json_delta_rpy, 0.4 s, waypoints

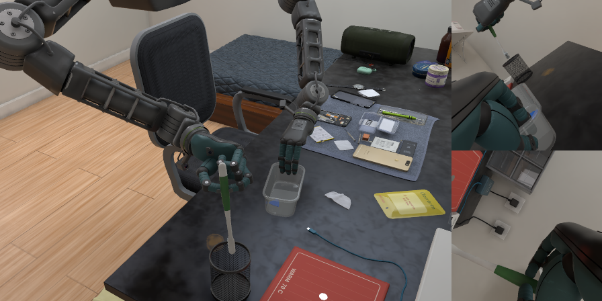R 454 -554 990, 42 -90 -10, 91 41 6, 3, tips 18 34 106, 18 58 108, 6 45 63, -11 43 57. L 449 -177 795, 1 -39 -92, 0 92 -39, 0, tips 15 -38 124, 20 -54 125, 4 -51 125, -12 -51 122. Base. Camera 725 -1092 1467, -37 75 -54, 90 43 -2

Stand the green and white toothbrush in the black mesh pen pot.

{"right": {"position": {"x": -6.7, "y": 2.3, "z": -65.0}, "rotation": {"roll": -6.1, "pitch": -4.1, "yaw": 0.2}, "grip": 0.01, "thumb": {"thumb_x": -1.0, "thumb_y": 3.0, "thumb_z": -2.0}, "index": {"index_x": 1.1, "index_y": -4.4, "index_z": -1.5}, "middle": {"middle_x": 0.0, "middle_y": -0.2, "middle_z": 0.4}, "ring": {"ring_x": 0.0, "ring_y": 0.0, "ring_z": 0.1}}, "left": {"position": {"x": 0.1, "y": 0.1, "z": 0.2}, "rotation": {"roll": 0.1, "pitch": 0.3, "yaw": 0.2}, "grip": 0.34, "thumb": {"thumb_x": 0.1, "thumb_y": 21.7, "thumb_z": 0.1}, "index": {"index_x": 0.0, "index_y": -22.5, "index_z": 0.1}, "middle": {"middle_x": 0.1, "middle_y": -18.7, "middle_z": -0.1}, "ring": {"ring_x": 0.1, "ring_y": -20.7, "ring_z": 0.1}}, "base": {"forward": -0.5, "left": 0.1, "turn_left": 0.0}}
